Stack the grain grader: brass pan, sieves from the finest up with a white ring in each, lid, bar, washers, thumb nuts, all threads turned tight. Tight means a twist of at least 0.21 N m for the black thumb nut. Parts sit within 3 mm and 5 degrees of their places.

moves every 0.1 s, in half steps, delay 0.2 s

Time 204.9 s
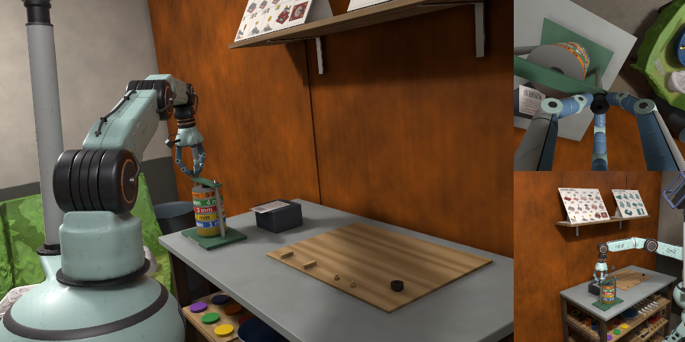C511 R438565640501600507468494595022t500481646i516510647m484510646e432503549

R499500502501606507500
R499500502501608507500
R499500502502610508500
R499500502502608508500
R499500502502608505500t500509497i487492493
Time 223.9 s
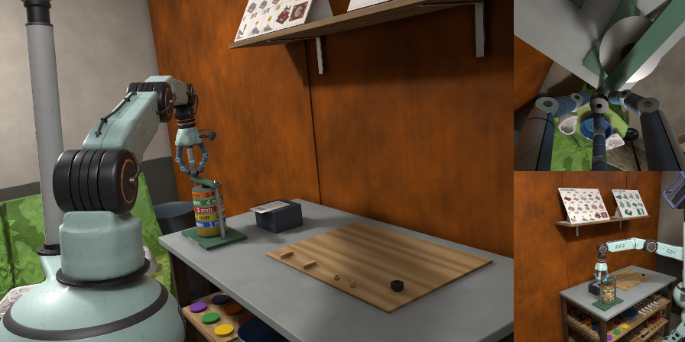C511 R438565640500600507425505434029t500477646i519511646m480511645e432504549

R500502500501548503500t500499501m502499501
R500500500500576504500t500503499i496498498m503498499
R500500500500596504500t500510494i487493492m512493493
R500500500502604505500t500518491i479490487m519489488
R497500501501606507500i479491487m518488488
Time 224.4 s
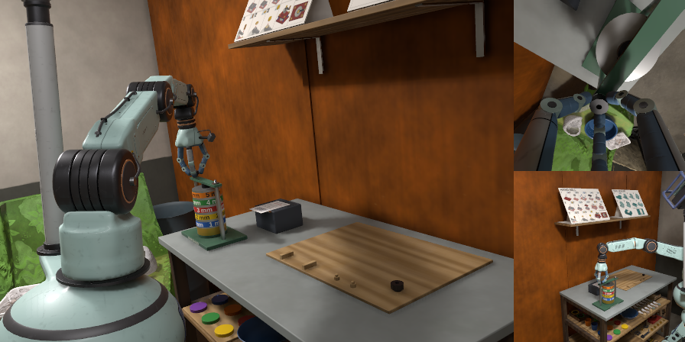C511 R438566640500600507411503455025t500479647i518509647m483510646e433504549

R498498499501606507500t500515493i479492488m517488489
R499498502501606507500
R497498501501606507500
R499498502501606507500i479493488
R499498502502606505500
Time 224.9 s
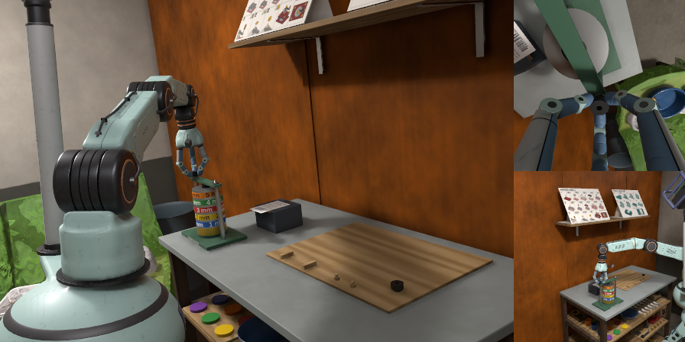C511 R438566640500600507413497549021t500482645i517507645m485510645e433503549

R499498502502606505500
R499498502501606507500
R499498502501606507500
R500498500502606505500
R500498500503604506500
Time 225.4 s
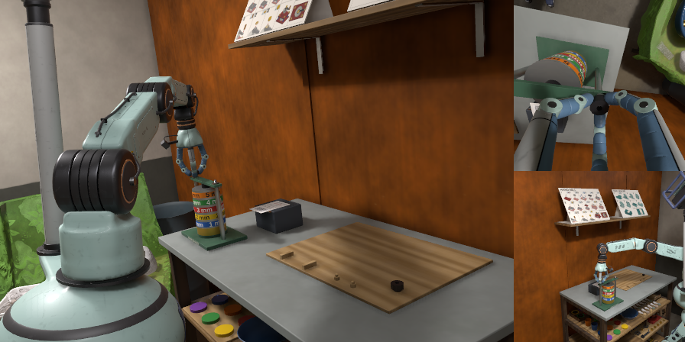C511 R438566640501600506493494600021t500482645i516508645m484510645e432504549

R500498500502604508500i478493488m517487490
R500498500501598507500
R499498502501564503500
R500498500502524501500
hold
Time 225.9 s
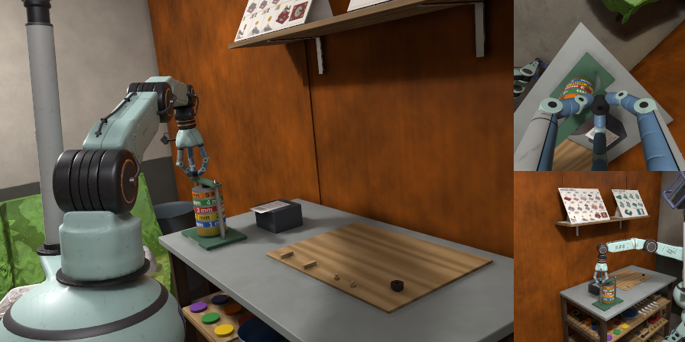C511 R437566640500600506578496563021t500482645i516509646m484510645e432504549

Ri477492486
R500498500500506500500
R500498500501534503500
R500498500503562504500
R500498500502576505500
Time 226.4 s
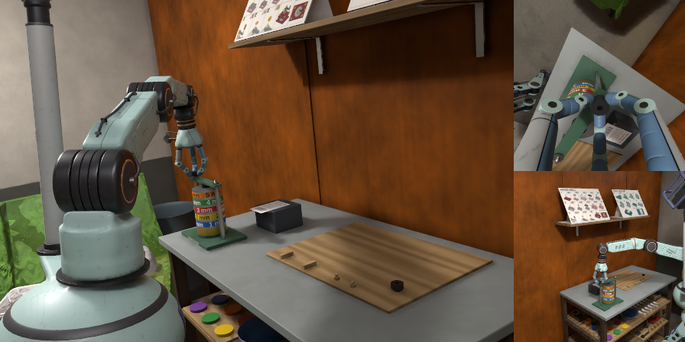C511 R437566640500600506585496553021t500483645i516509646m484510645e432504549

R500498500502580505500
R500498500500580504500
R500498500501576503500i476493486m516487490
R500498500501548503500
Ri475495485m514486490
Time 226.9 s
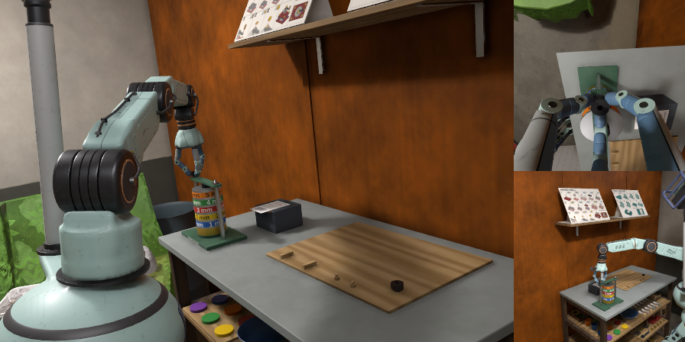C511 R437566640500600507600500496021t500483645i517508646m484511645e432504549

hold
hold
R500498500502540501500
R500498500503578504500i474495485m513485491
R500498500502592505500
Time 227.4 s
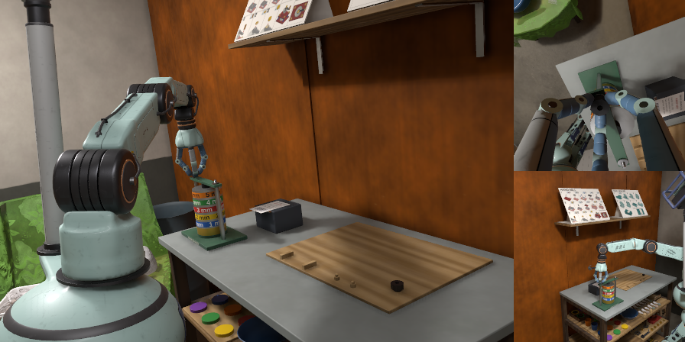C511 R437566640500600506595502469021t500483645i517508646m485511644e432504549

R501498498502588505500
R498498499501556503500i473498485m512483491
hold
R498498499500504500500i472500485m511481491
hold
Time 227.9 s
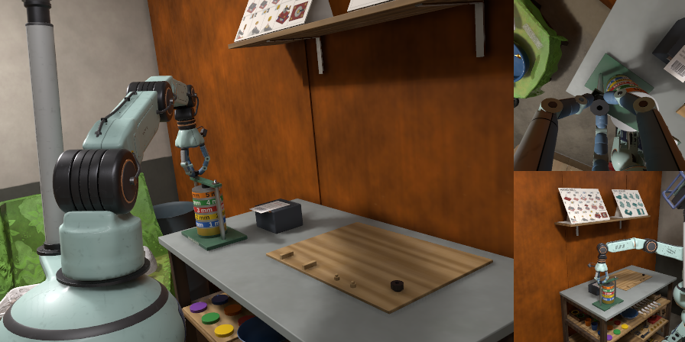C511 R438566640500600507554506416021t500483645i518505645m486513644e432503549

Rt500510495i478497489m511488494
Rt500503498i493500497m503495498
Rt500499500i501501500m499500500
Rt500497500i502502500m497501500
Rt500496500i502503500m496501500
hold
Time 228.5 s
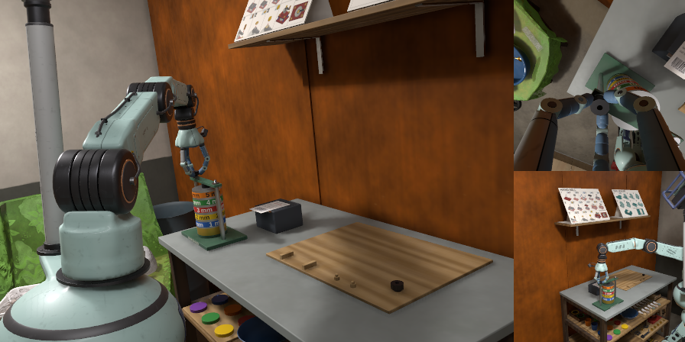C511 R438566640500600507552506415023t500482645i519505646m486514645e432504549

Ri501502500m499500500
hold
R500496500
R501478498t500498501i501502500m498499501
R506462494503496499500t500497501i501503500m496499501
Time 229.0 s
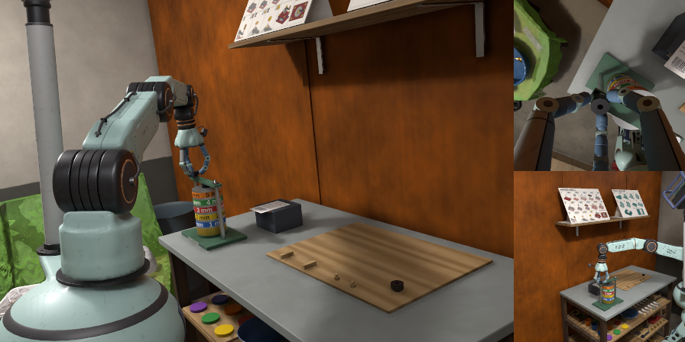C511 R437566640500600507552506415030t500478645i522508646m483515645e432503549

R520460477503486499500t500497501i501504500m495499501
R535464458501476498500t500498501i500503501m496500501
R545480445499468497500t500498501i500502501
R550494439498464499500
R550500439497462498500i500501500m499500501
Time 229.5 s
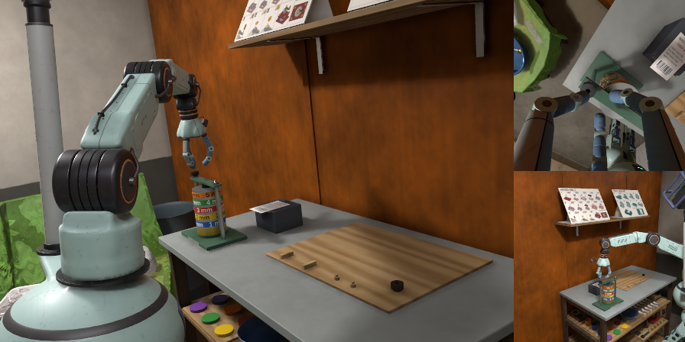C511 R443557634501600508563506422035t500475646i523512646m478513646e435492544

R553500438497462496500
R553500438497462496500
R551502437497462498500
R550506439497462498500
R552508440497462498500
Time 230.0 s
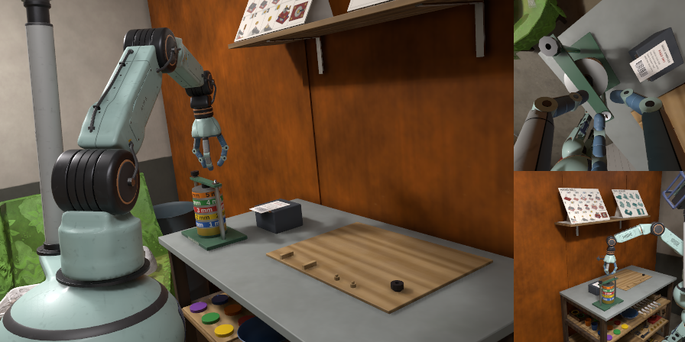C511 R457557617501600507586503449037t500474647i523513646m477514647e442474531

R552510440498462499500
R549514441498462499500
R550516439498462499500
R549516441498462499500
R549518441499462497500
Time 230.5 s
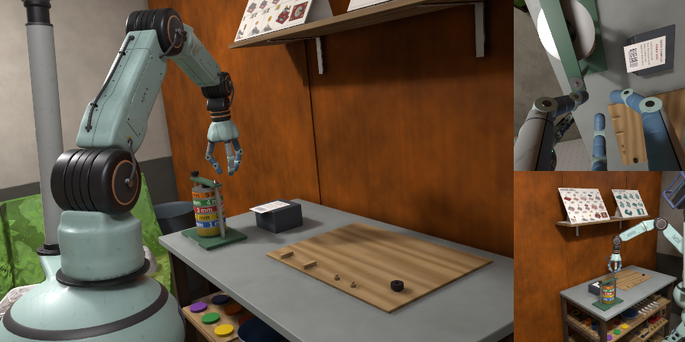C511 R471560601500600506598501483037t500474647i523513646m477514647e448466521

R549520441497462496500
R549520441497462498500
R549520441498462499500
R549520441498462499500
R549518441499462497500
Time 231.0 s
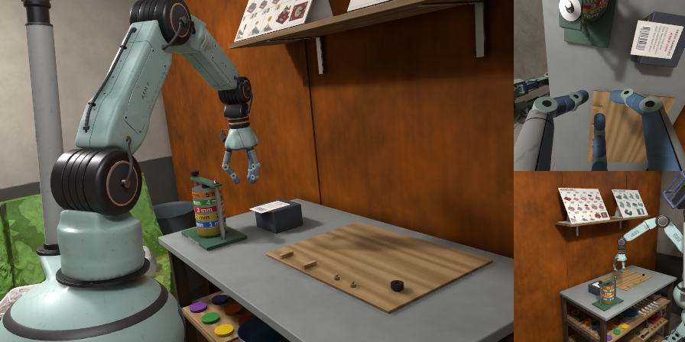C511 R483565586500600505599499515037t500474647i523513646m477514647e454462513

R549520441499462497500
R549520441498462499500
R549520441498462499500
R549520441498462499500
R549520441498464499500
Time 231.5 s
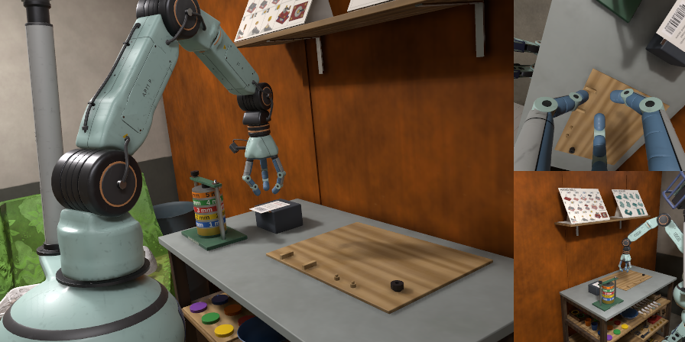C511 R499571569500600504586498552037t500474647i523513646m477514647e459460507

R550520439499462497500
R549520441499462497500
R548518442498462499500
R549520441498462499500
R549520441498462499500
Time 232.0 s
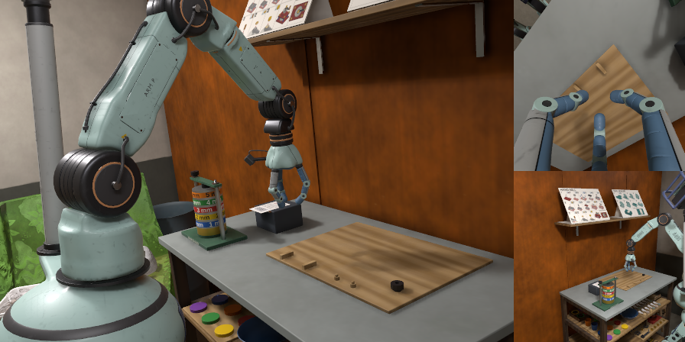C511 R512577553500600504562497578037t500474647i523513646m477514647e466460501

R548520442498462499500
R548520442498462499500
R549520441499462497500
R550520439499462497500
R549520441498462499500
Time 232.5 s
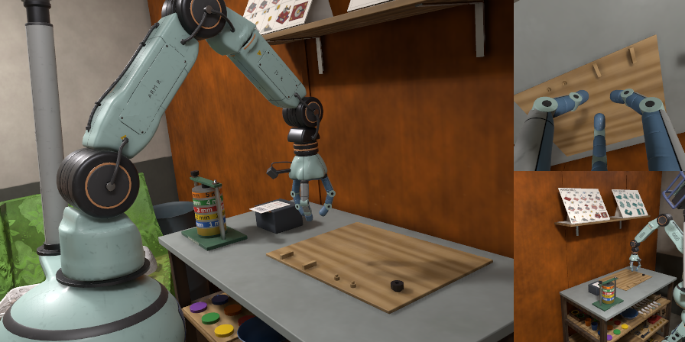C511 R526582537500600503531498595037t500474647i523513646m477514647e473462496

R549520441498462499500
R549520441498462499500
R548520442498462499500
R548520442498462499500
R549520441499462497500
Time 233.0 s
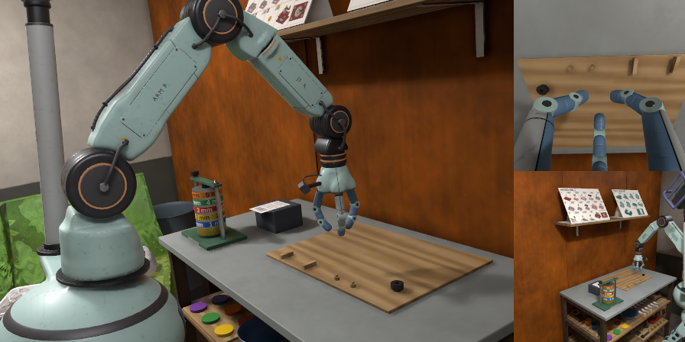C511 R540588520500600502495498600037t500474647i523513646m477514647e482466491

R550522439499462497500
R549520441498464499500
R551520442498462499500
R548522442498462499500
R545532445498466499500
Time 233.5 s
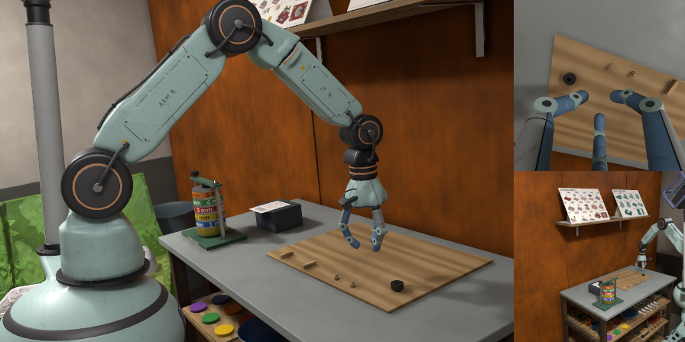C511 R554593504500600501461499592037t500474647i523513646m477514647e491472485

R537540454500470500500
R522542473500482500500
R510538490
R503522499
hold
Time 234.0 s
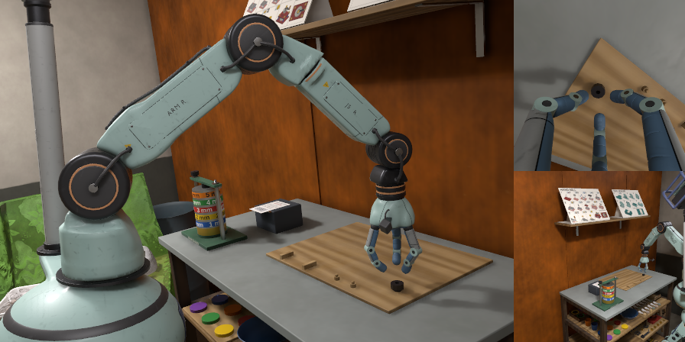C511 R563603493500600501439499579037t500474647i523513646m477514647e500481480

hold
R497520501
R499538502
R500542500
R500532500
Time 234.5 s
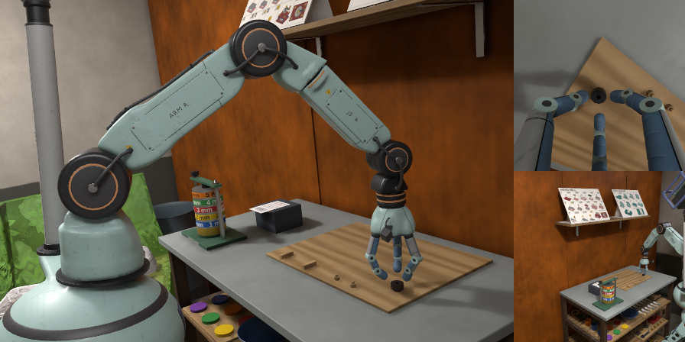C511 R563607493500600500439500580037t500474647i523513646m477514647e502484480

R500518500501500498500
hold
hold
Rt500507500i495497500m505496500
Rt500503499i499499499m502498499
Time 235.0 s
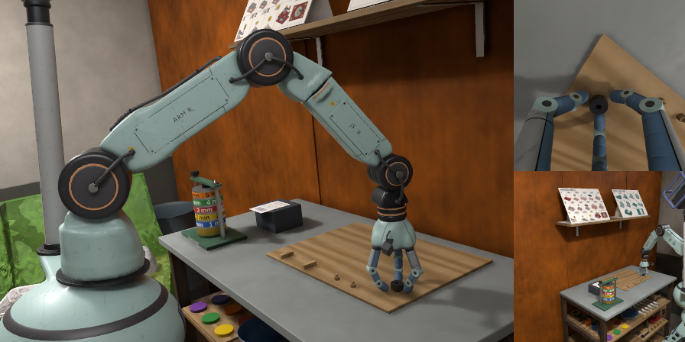C511 R564613493501600501439500580037t500474647i523513646m477514647e504488480

Rt500506498i494496498m507496497
Rt500505500i496498500m505497500
Rt500504501i494497501m503499501
Rt500498501i501501501m498501501
Rt500502498i497498498m503498498
